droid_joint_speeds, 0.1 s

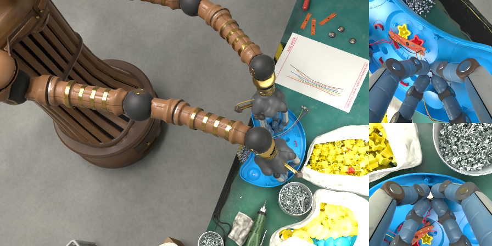R joints -17 81 45 28 -41 -80 153, 1031 -117 804, 35 5 -94, -85 -40 -34, 10, tips 0 -15 179, 15 0 179, 0 15 178, -16 1 179. L joints 17 76 -66 61 71 -75 33, 946 15 791, 31 -36 -88, -94 2 -33, 10, tips 0 15 179, 15 0 179, 0 -15 179, -15 0 179. Torso joints 90. Camera 1021 -472 2180, -26 26 -93, 91 39 -15

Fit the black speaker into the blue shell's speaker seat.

[-0.05, -0.04, 0.00, 0.13, 0.01, -0.05, -0.04, 0.95, 0.000, 0.000, 0.000, 0.000, 0.000, 0.000, 0.000, 0.000, 0.000, 0.000, 0.000, 0.000, 0.00, 0.00, 0.00, 0.00, 0.00, 0.00, 0.00, 0.95, 0.000, 0.000, 0.000, 0.000, 0.000, 0.000, 0.000, 0.000, 0.000, 0.000, 0.000, 0.000, 0.001]
